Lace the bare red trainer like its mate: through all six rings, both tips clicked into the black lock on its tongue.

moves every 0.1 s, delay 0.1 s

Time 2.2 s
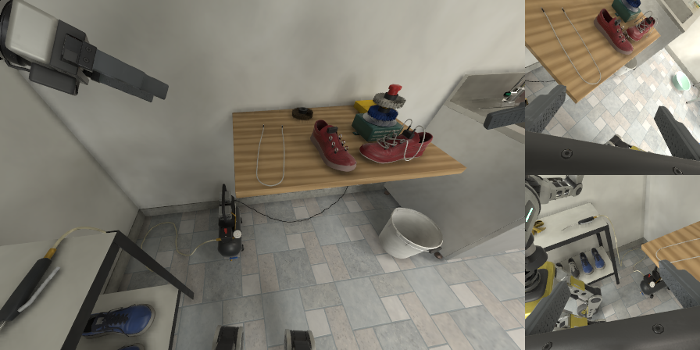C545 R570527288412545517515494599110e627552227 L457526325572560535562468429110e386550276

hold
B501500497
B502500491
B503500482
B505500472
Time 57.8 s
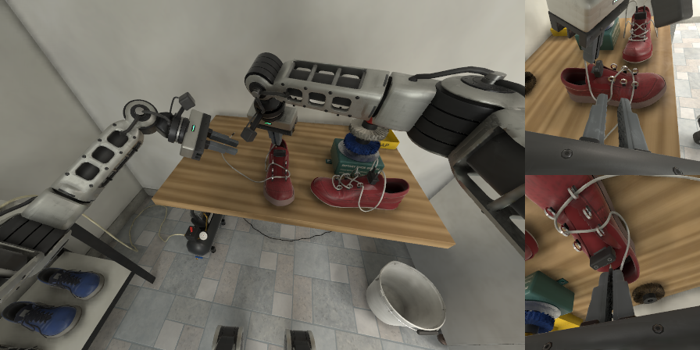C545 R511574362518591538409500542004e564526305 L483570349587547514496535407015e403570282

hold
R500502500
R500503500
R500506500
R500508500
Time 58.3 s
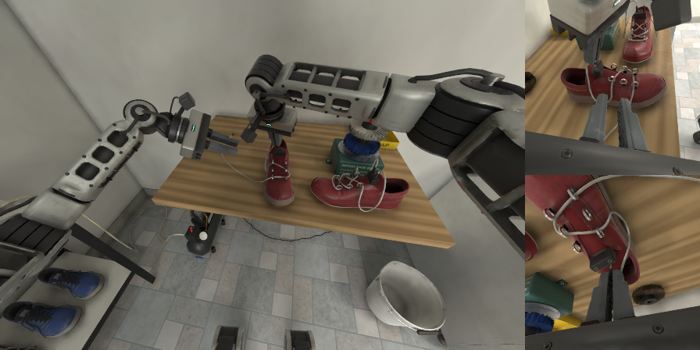C545 R511575362517591538409500542004e564526305 L483570349587547514496535407015e403570282

R501509500499500500500
R501510500
R501512500
R500514501
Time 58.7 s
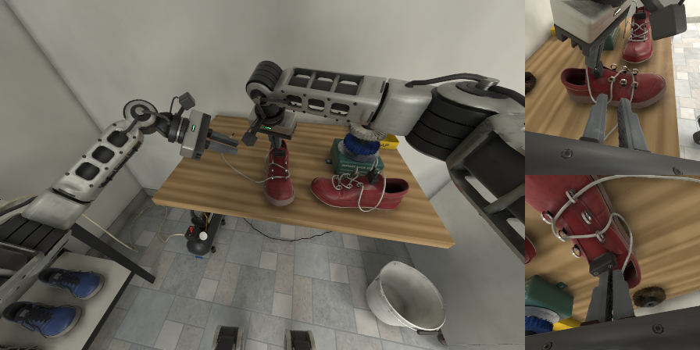C545 R511577362517591538409500542004e564528305 L483570349587547514496535407015e403570282

R501515501
R501512501
hold
R501511501
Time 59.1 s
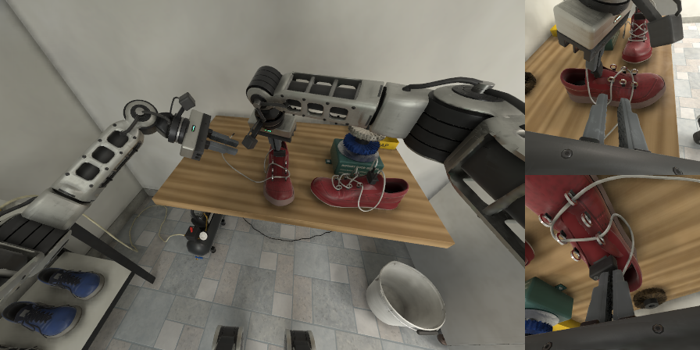C545 R511579363517591539409500542004e564528306 L483570349587547514496536407015e403570282

R500508500
R500505500
R500501500
R500498499
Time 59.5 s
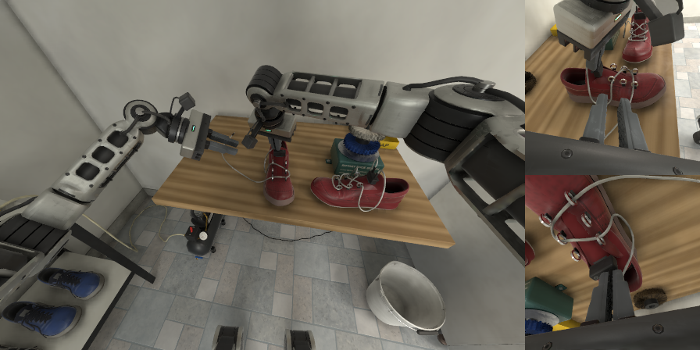C545 R511579362518591538409500542004e564528305 L483570349587547514496535407015e403570282

hold
hold
R500498500
hold
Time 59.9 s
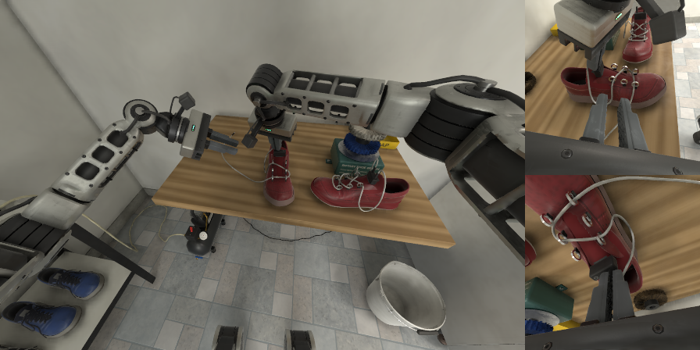C545 R511579362517591537409500542004e564528305 L483570349587547514496535407015e403570282

hold
hold
hold
R500498500
hold
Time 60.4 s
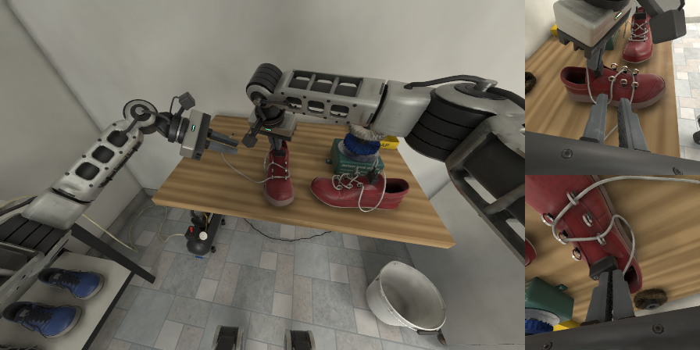C545 R511578362517591537409500542004e564528305 L483570349587547514496535407015e402570282

hold
hold
R500501500
R500502500500500500510
hold
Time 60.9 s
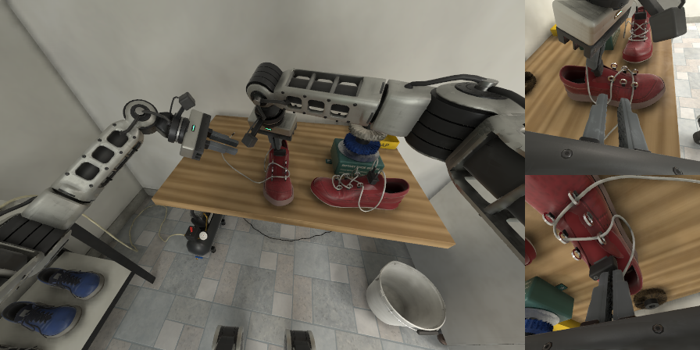C545 R511578362517591537409500542004e564528305 L483570349587547514496535407015e402570282

hold
R499497498
R498491496
R497482493
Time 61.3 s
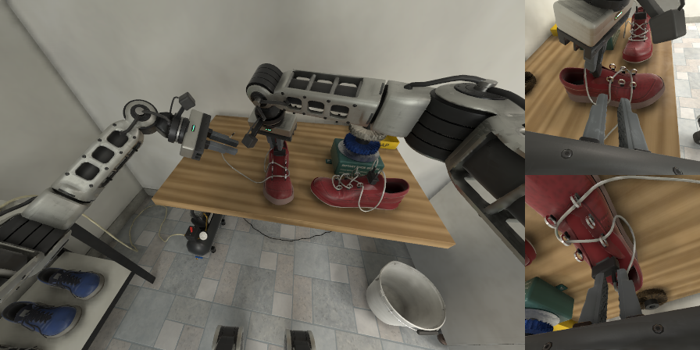C545 R511578361517591537409500542014e564528305 L483570349587547514496535407015e403570282

R496476492500501500510
R497474492500505502500
R499475494501510504500
R504481496501522509500
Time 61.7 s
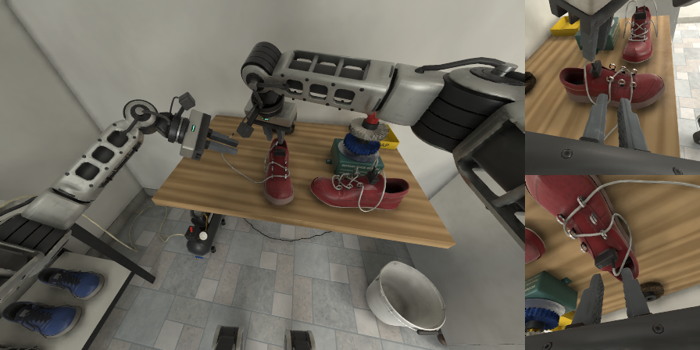C545 R510569358517591537410499544024e564523305 L483570349587547514496535407015e403570282

R507487498502532513500
R509493499502539515500
R509495499502542516500
R509496499502543516500
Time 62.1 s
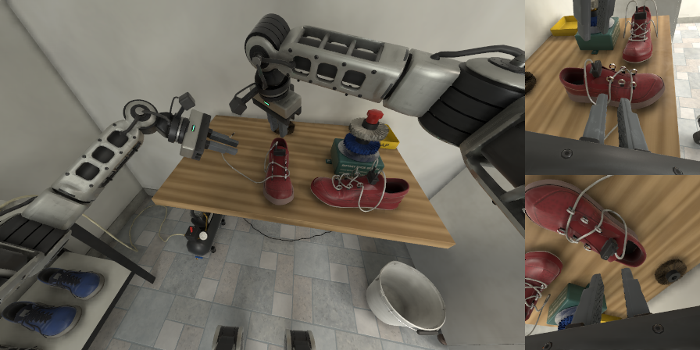C545 R512562357516593532439484577024e565521305 L483570349587547514496535407015e403570282

R510496499502543515500
R510496499502544514500
R510496499501545514500
R509496499501545513500e507499498
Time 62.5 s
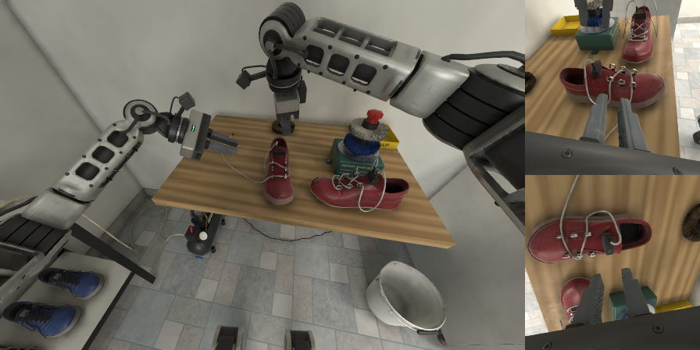C545 R516560357513596525502474597024e568523304 L483570349587547514496535407015e403570282

R509496499500544512500e507496498
R509495498500545511500e505496499
R510495498499545510500e506492498
R510496499499545509500e504492499
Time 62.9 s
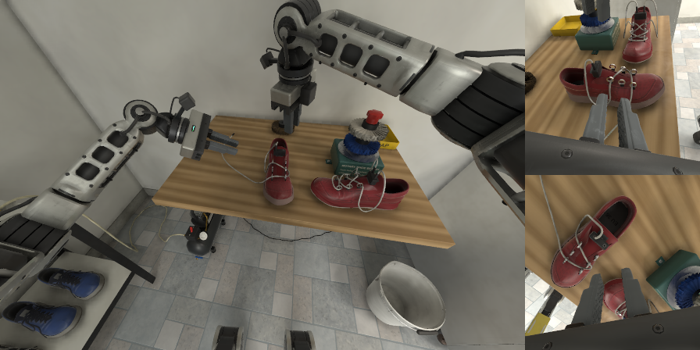C545 R521559356509598517572482567024e571521304 L483570349587547514496535407015e402570282

R509495499499546509500
R509496499498546508500
R510496499498546507500e505492498
R509496499498546505500e505492497
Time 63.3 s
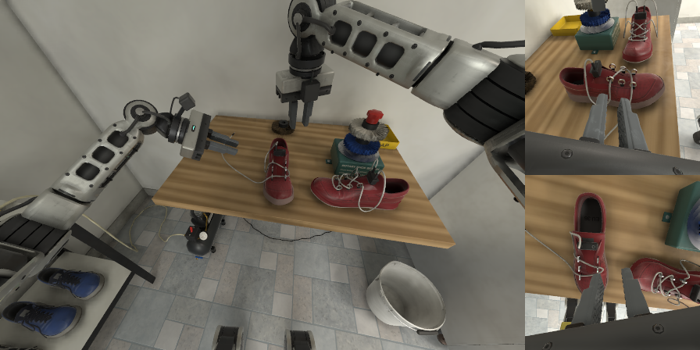C545 R524557356506599510599493515024e573520303 L483570349587547514496535407015e403570282

R509494499497545505500e502495499
R509496499496544505500e503498499
R509496499497541504500e506493497
R506497499498531502500e504491497
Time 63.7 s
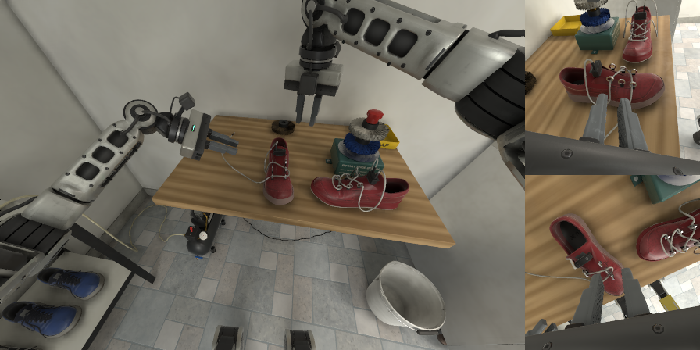C545 R528555355502600503587499450024e575518302 L483570349587547514496535407015e403570282

R504498499498520501500
R502499500499510501500
hold
R500500500 L500500500
